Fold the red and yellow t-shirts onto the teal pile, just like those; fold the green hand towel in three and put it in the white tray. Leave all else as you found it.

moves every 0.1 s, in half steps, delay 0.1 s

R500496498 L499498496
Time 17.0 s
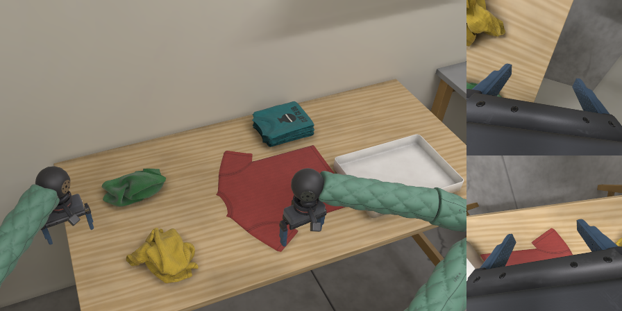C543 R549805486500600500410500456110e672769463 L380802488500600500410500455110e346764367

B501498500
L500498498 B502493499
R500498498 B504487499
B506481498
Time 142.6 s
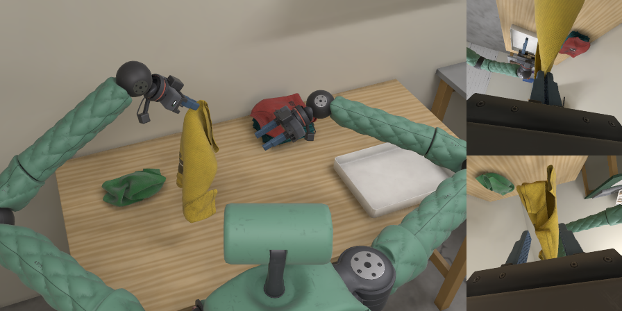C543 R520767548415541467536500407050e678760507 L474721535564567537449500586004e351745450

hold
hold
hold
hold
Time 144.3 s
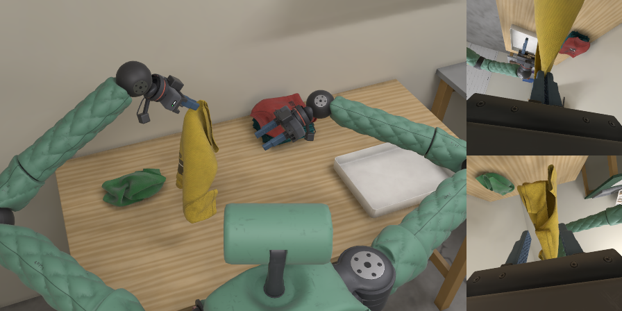C543 R520767548415541467536500407050e678760507 L474721535564567537449500586004e350745450

R491492496500504500500 L500496498502490500500
R485490495500506500500 L500496498500484500500
R481488496498506500500 L499496496500482500500e501482496
R481486498500506502500 L499496496500480500500
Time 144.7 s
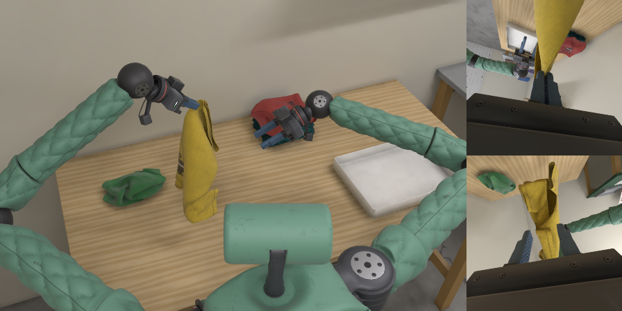C543 R518766548414541470533500406044e677759508 L475721535560567543442500581004e350742448

R479486498500508502500 L500498498500478500500
R479488496500508500500 L500498498500478500500
R481488496500506500500 L500498498500476500500
R481488496500506502500e487488513 L498496498502476500500
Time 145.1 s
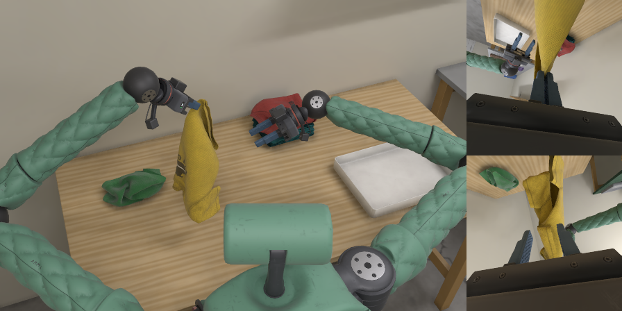C543 R514764548412540474528500404044e676759510 L475721535553567552430500571004e350737447

R479486496500508502500e488492513 L499496496502478500500
R479486496500508500500e485494516 L499498496500478500500
R481488498500506500500 L499498496500478500500
R481488498500506500500 L499496496500478500500
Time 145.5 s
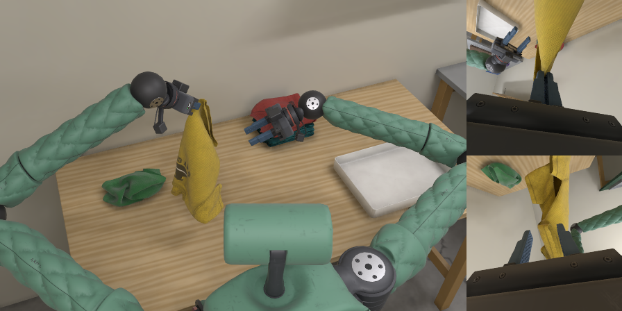C543 R510761548410539479523500403044e674756511 L475721536543567560419500558004e350733446

R481488498500508500500 L499498496500478500500
R479486496500508502500 L498496498500478500500
R481486496500508502500 L497496497500478500500
R481488496500508500500 L499496496500478500500e512478508
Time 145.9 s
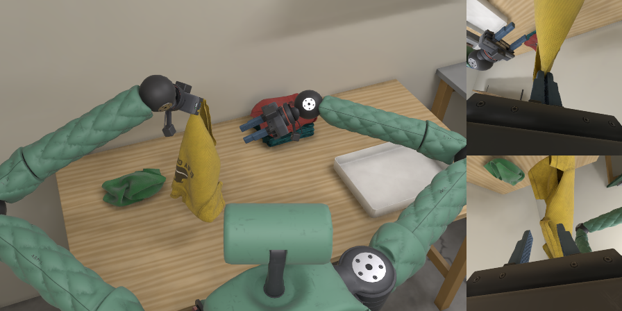C543 R506760548409538484518500402044e673755513 L475721536533567567410500544003e352728446

R481486496500506500500 L499498494500476500500
R479486496500506502500 L497498495502476500500
R479488498500508502500 L497496497502478502500
R479488498500508500500 L497498497500478500500
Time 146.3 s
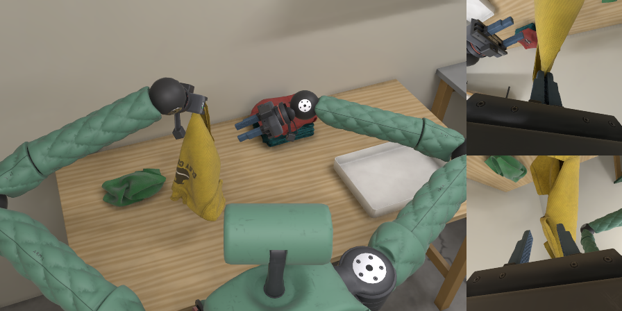C543 R502757548408538488513500401044e670753515 L474721535521566572404500528003e355722447

R481488496500506500500 L499496494500478500500
R483488496500506500500 L499496494500480500500
R485488497500506500500 L499498494500482500500
R489490496500504500500 L497498497500486500500
